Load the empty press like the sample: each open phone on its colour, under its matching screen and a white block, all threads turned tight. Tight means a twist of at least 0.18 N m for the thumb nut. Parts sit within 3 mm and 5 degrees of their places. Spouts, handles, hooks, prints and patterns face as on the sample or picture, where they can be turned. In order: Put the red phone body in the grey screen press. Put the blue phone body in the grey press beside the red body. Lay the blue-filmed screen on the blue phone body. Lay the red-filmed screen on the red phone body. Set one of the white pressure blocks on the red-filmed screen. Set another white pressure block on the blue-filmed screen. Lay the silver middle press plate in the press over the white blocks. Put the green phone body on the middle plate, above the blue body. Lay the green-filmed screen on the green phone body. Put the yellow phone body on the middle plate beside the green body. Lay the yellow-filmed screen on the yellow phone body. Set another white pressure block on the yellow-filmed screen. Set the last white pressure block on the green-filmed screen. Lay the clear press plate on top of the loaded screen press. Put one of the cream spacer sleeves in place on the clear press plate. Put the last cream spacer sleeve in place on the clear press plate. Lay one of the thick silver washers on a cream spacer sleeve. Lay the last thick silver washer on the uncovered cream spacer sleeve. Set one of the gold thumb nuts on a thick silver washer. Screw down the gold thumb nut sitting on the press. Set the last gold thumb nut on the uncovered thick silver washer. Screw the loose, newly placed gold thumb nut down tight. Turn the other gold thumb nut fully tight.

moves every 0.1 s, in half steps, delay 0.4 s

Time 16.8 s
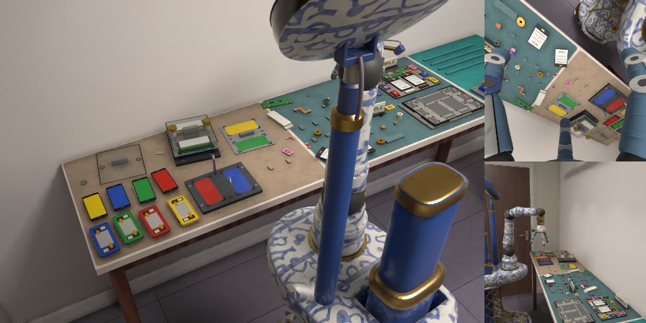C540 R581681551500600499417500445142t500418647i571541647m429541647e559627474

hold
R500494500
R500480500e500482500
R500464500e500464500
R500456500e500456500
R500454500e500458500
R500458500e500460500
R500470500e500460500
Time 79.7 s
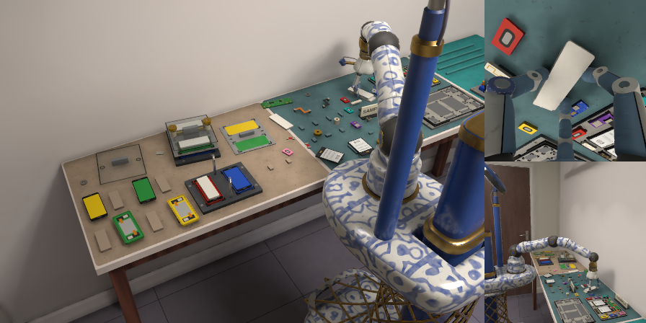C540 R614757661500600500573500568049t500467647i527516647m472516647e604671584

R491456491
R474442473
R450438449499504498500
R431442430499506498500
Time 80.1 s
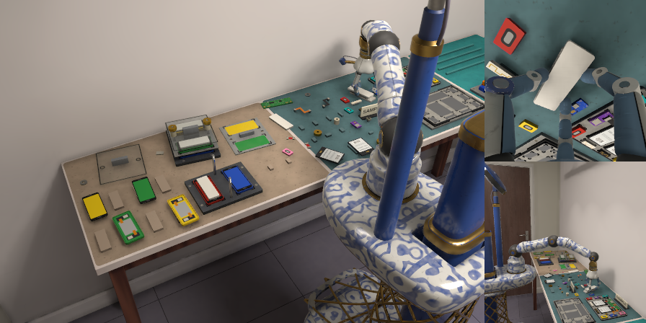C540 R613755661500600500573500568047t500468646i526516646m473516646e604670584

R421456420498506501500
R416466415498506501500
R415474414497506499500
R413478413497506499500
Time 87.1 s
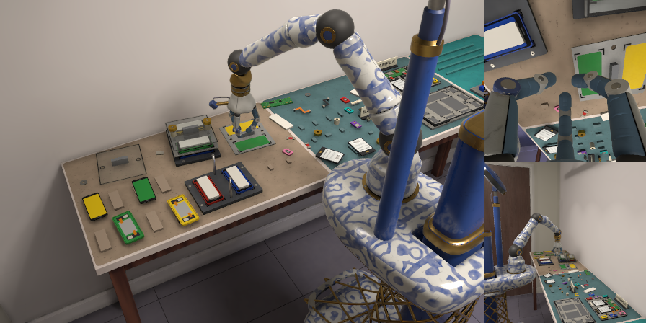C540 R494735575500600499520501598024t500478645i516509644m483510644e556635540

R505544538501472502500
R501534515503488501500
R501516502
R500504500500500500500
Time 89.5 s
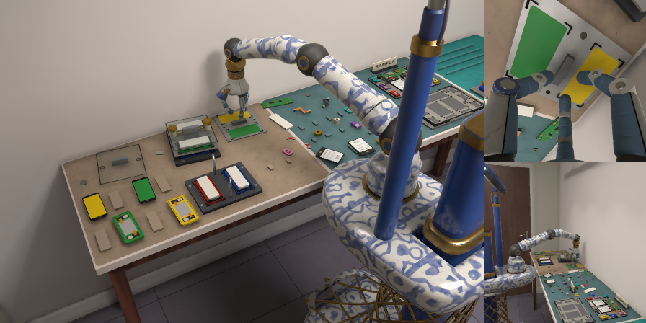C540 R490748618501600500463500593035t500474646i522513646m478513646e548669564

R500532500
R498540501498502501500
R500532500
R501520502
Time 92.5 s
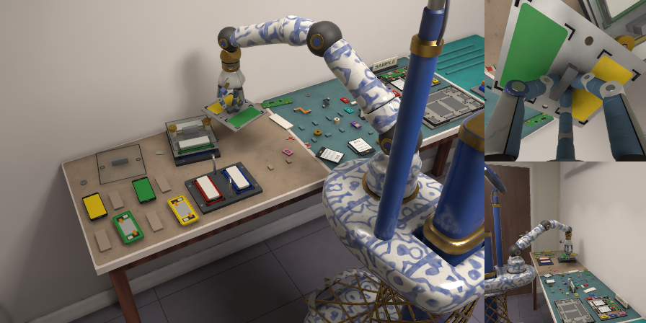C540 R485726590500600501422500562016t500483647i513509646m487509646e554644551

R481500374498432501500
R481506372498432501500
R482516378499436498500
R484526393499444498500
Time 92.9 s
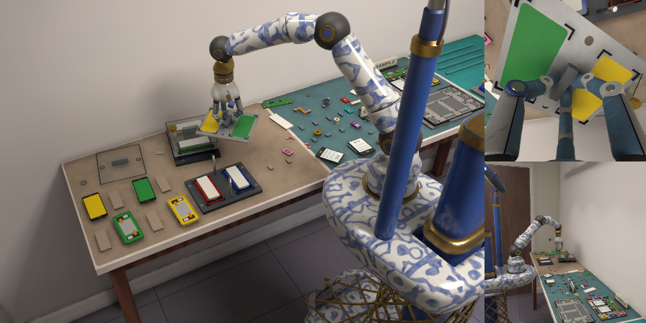C540 R481722562501600501401500515016t500483647i513509646m487509646e555636541

R487530421498458501500
R494528455498476501500
R499520480500490500500
R501508493500496500500
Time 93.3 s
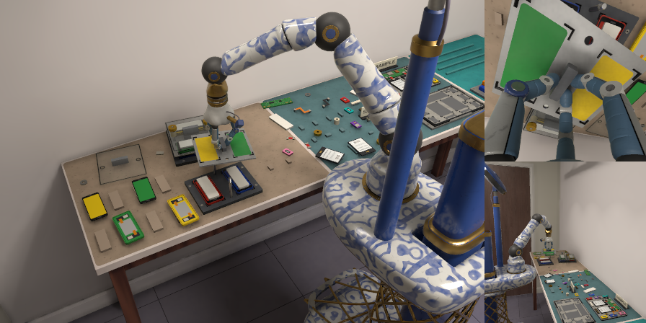C540 R477726536501600501406501466016t500483647i513509646m487509646e552634534

hold
hold
hold
hold
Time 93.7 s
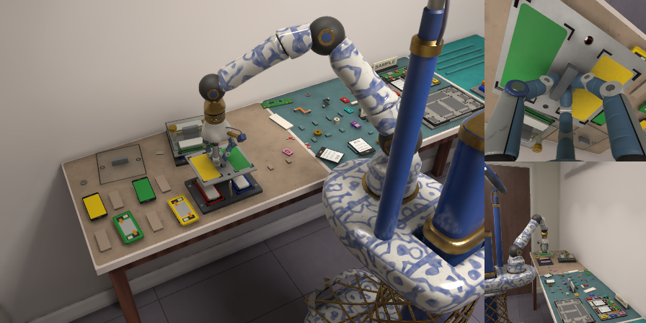C540 R476731529501600501411501455016t500483647i513509646m488509646e550636533

R501504502499500494500
R501510502501502488500
R501516502
R501520502
R503536501
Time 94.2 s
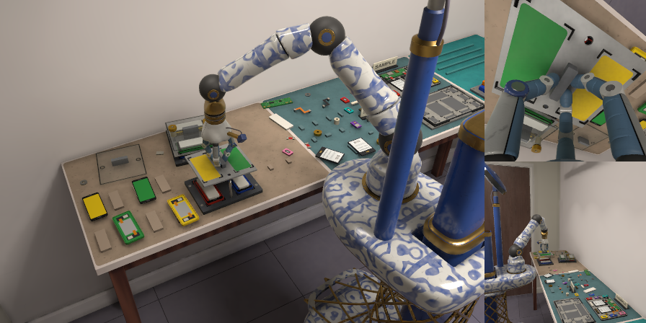C540 R476731529501600500411501455016t500483647i513509646m488509646e549637534

R500552500
R499558498
R500552500
R503536501
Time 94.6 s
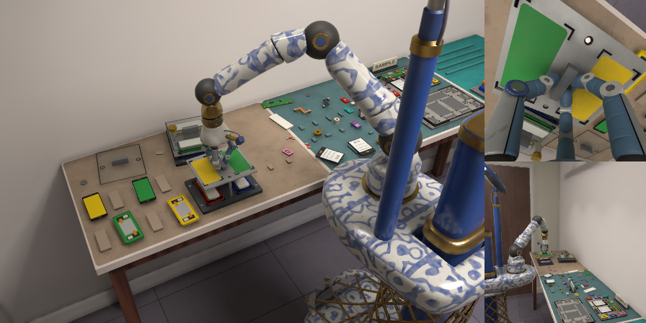C540 R476736530505600501410505456016t500483647i513509646m488509646e546640534

R502518499
R502506499
R500500500
hold
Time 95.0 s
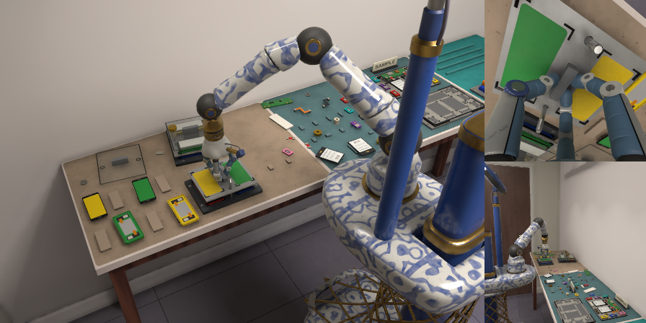C540 R476749530506600501410505456016t500483647i513509646m488509646e542644535

hold
Rt500507497i494496497m506495497
Rt500503499i498499499m502498499
R500498500t500499500i501500500m499500500
Rt500499500i501501500m499501500
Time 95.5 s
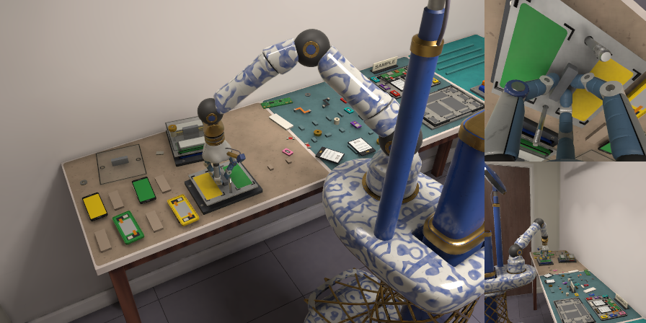C540 R476750530505600501410505456017t500482648i513509646m487509646e542645535

R500494500t500498500i502501500m498501500
R500486500t500498500i502501500m498501500e506498506
R502464499t500494499i505502500m495502500
R505442502t500490499i510505500m490505500
R515424499503496496500t500486499i514507500m486507500
R527416499504494491500t500484499i517509500m483508500
R545434499507492487500t500483500i518509500m483509500
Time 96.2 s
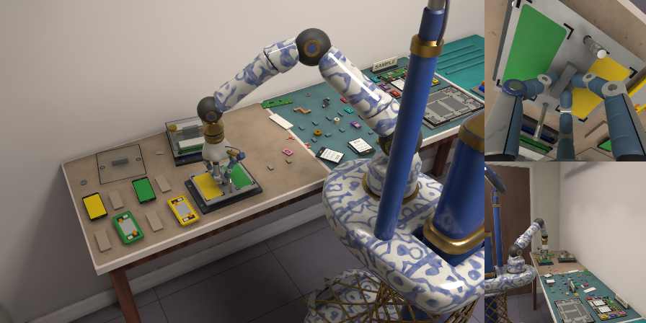C540 R476746530505600501410505456023t500479648i515511646m485510646e544643536

R555464500509490486500t500483500i518509500m483509500
R546488501508492489500t500482500i517509500m483510500
R530502500505496493500t500482500i517510500m483510500
R514506501502498495500t500482500i517510500m483510500
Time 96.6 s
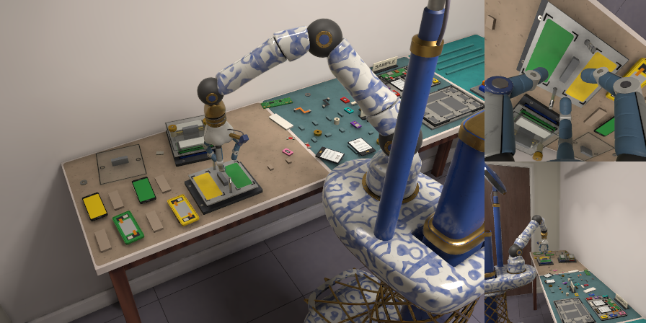C540 R483730529510599504413511452060t500461646i532519646m468519647e551635532

Rt500482500i517510500m483510500
R502500499t500484500i516510500m483510500
Rt500485500i513508500m486508500
Rt500491500m492505499
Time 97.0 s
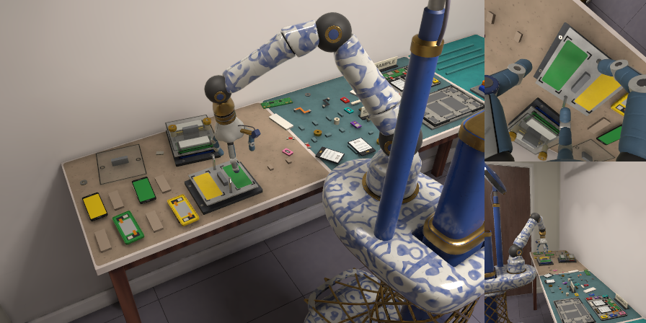C540 R490729530516598509416518450105t500439647i552530647m448530647e553632531

Rt500495500
Ri501500500
B500501500
B501506500
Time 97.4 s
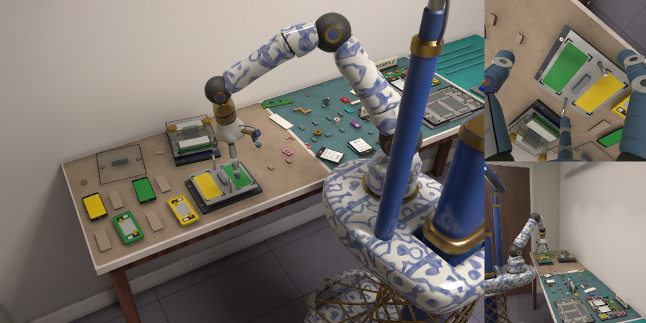C540 R490729530516598509416518449142t500420647i570541647m430541647e553632531

B502513500
B502520501
B503526501
B504533501
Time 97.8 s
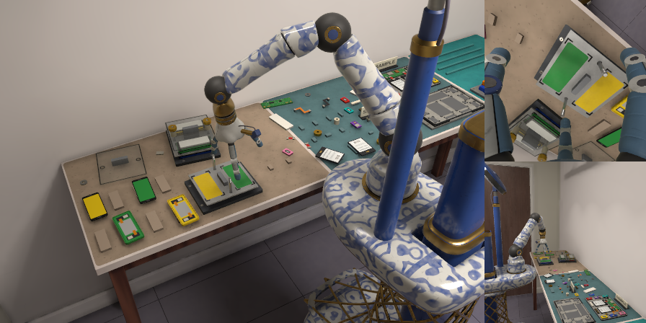C540 R489729529516598509416518449142t500418647i571541647m429541646e552632530

R498500501 B504538501
B505542501
B506546501
B506549501
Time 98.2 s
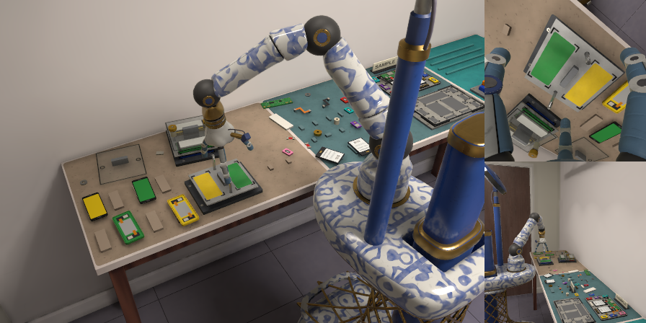C540 R479729524516598509416518449142t500418647i571541647m429541646e542632525

B506551501
B506551501
B506551501
B506550501
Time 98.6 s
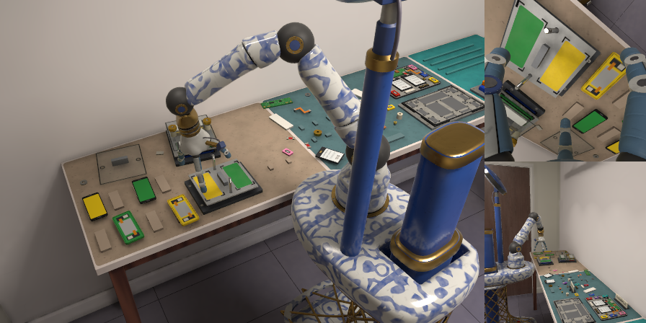C540 R461729515516598509416518449142t500418647i571541647m429541646e524632516

B505546501
B505544501
B505540501
B504536501
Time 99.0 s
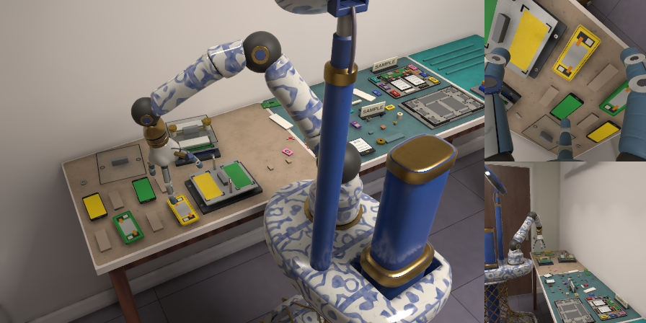C540 R440729504516598509416518449142t500418647i571541647m429541646e503632506

B503529501
B503522500
B502516500
B501509500
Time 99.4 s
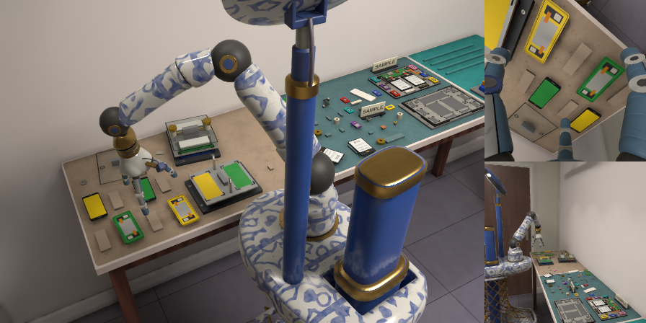C540 R423729496516598509416518448142t500418647i571541647m429541646e487632497

hold
hold
hold
hold
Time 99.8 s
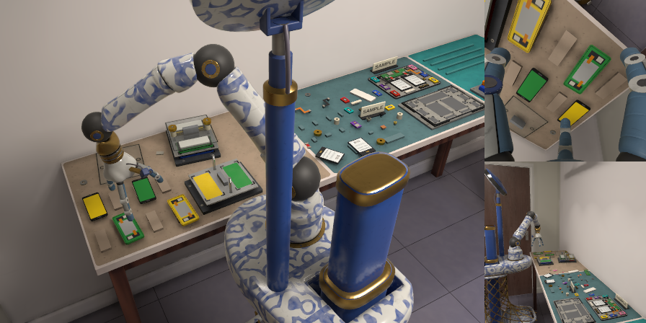C540 R417729492516598509416518448142t500418647i571541647m429541646e480632494

R500510500
R501526502
R499550503
R496570505
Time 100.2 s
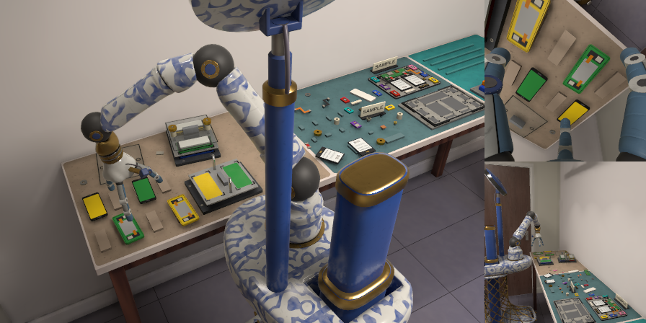C540 R417729492516598509416518448142t500418647i571541647m429541646e480632494

R494580506501502502500
R497582504
R499566503
R500542500
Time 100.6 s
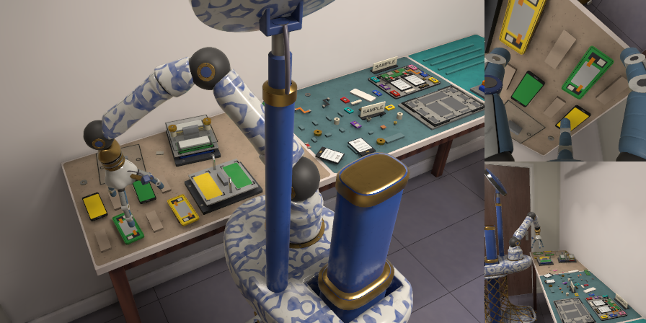C540 R417739493516598509416519448142t500418647i571541647m429541646e476636496

R500526500
R500516500
R500506500
hold
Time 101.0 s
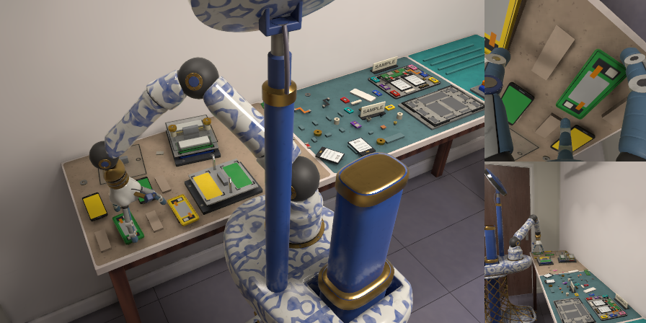C540 R416754494516598509416518449142t500418647i571541647m429541646e470643497

hold
hold
Ri498499499m504497500
hold
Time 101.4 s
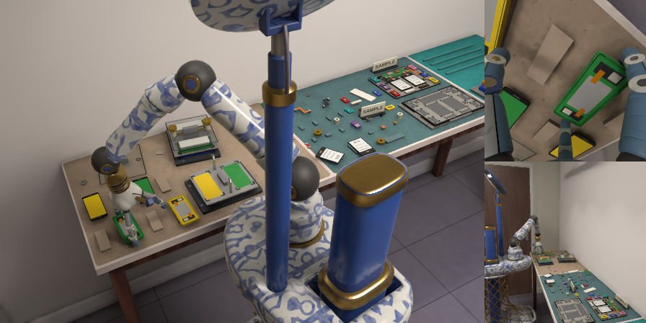C540 R416756494516598509416518449142t500418647i571541647m429541646e469644498

Ri497498499m505497500
Ri496498500
Ri493496501m503498501
Ri491496501m505498501
Ri489495501m507497501
Ri488496502m510498502
Ri488498502m512498502
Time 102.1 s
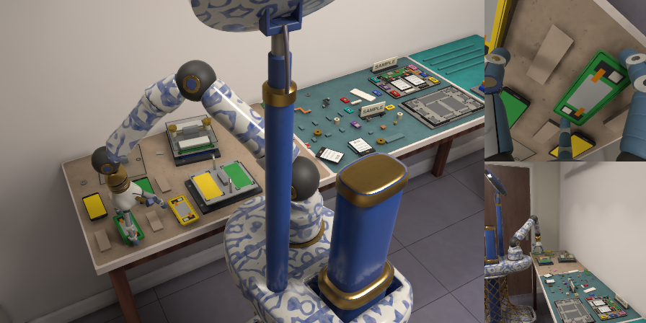C540 R416756494516598509416518449142t500418647i568539646m433538646e469644498

Ri488501504m515499503
hold
hold
R500492500
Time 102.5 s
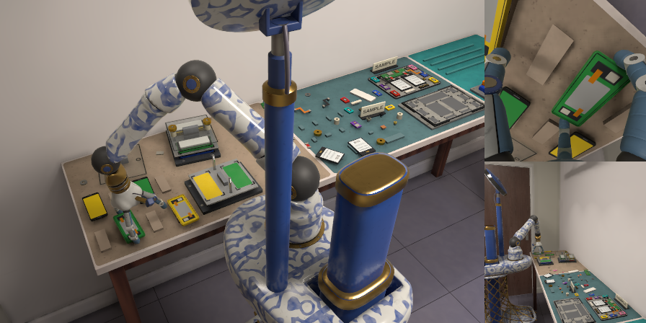C540 R416756494516598509416518449139t500418647i565535646m432537646e469644497

R500482500
R503464501
R506444503
R523422513
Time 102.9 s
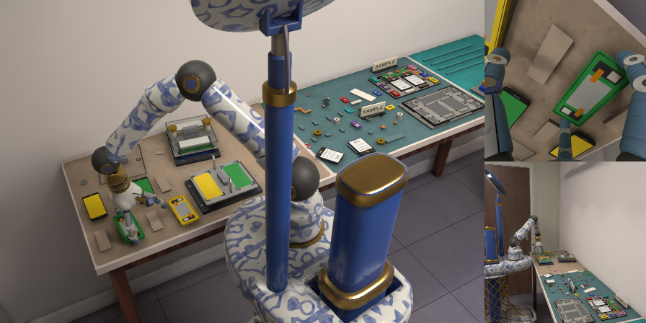C540 R416756494516598509416518449140t500418647i566538647m434538646e469643497

R543408525
R564414536500502500500
R581428545
R592442553499504498500
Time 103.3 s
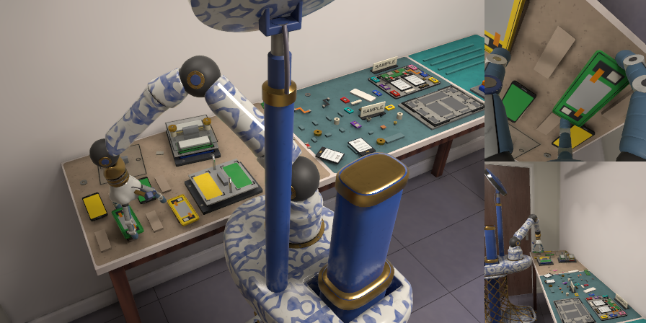C540 R417746494515598509416518449140t500418647i566538647m434538646e476636496

R598456556
R604468560501504497500
R605476562
R604486560499502498500
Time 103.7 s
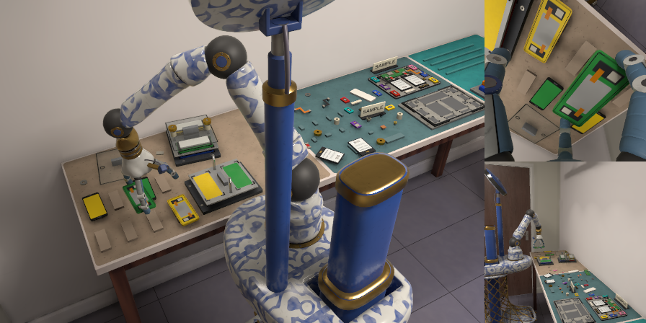C540 R432729503514599509415517450140t500418647i566538647m434538646e495623493

R607494561499504498500
R607500561
R604506563501502497500
R605516562501504497500
